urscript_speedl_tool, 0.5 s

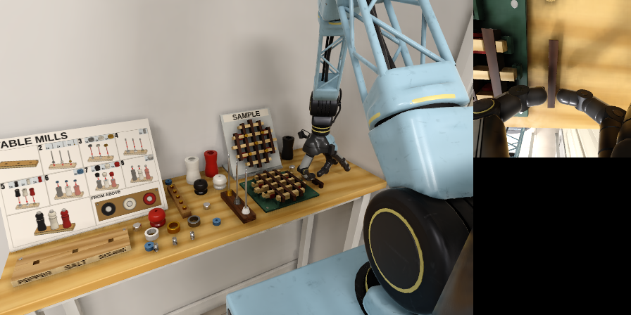R 286 517 879, 3 100 3, 88 -4 46, 12, tips 0 -19 158, 30 125 157, 0 16 160, -30 124 157. Base. Camera 547, 0 44 90, 100 1 0

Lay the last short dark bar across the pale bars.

speedl(in_tool([-0.001, -0.001, 0.019, 0.00, 0.00, -0.02]), a=5)
rq_move(236)
set_thumb([0.000, 0.004, -0.001])
set_index([0.000, 0.000, 0.000])
set_middle([0.000, -0.003, 0.000])
set_ring([0.000, 0.000, 0.000])
set_base([0.000, 0.000, 0.000])
